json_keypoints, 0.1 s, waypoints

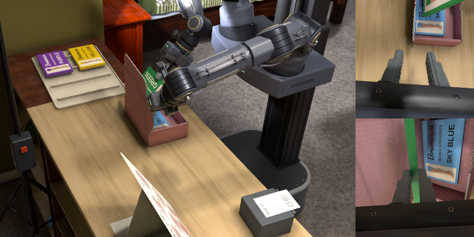R 508 27 899, 61 -5 -79, -79 6 -62, 11. L 626 243 939, -6 -60 -80, -100 9 0, 34. Base. Camera 1226 1353 1870, -41 -68 -61, -87 49 4
{"right": {"points": [434.6, 33.4, 993.0, 520.6, 26.6, 908.2, 496.1, 28.4, 888.9]}, "left": {"points": [633.0, 315.3, 1034.3, 599.3, 245.5, 938.8, 652.9, 240.6, 938.7]}, "base": [0.0, 0.0, 0.000]}

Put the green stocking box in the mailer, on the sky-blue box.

{"right": {"points": [436.8, 54.4, 992.9, 522.3, 48.2, 907.7, 500.0, 49.9, 890.0]}, "left": {"points": [632.9, 315.7, 1034.5, 599.3, 245.9, 939.0, 652.8, 241.0, 938.9]}, "base": [-0.3, 0.3, 0.000]}
